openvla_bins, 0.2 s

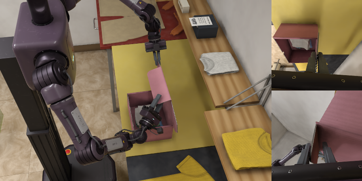R 119 39 1431, 50 -84 23, 53 50 68, 29. L 121 -152 1642, 16 93 33, 99 -17 2, 5. Base. Camera 1397, -1 -66 -75

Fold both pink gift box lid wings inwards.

125 131 125 126 117 138 66 128 128 128 128 128 128 17 128 128 128
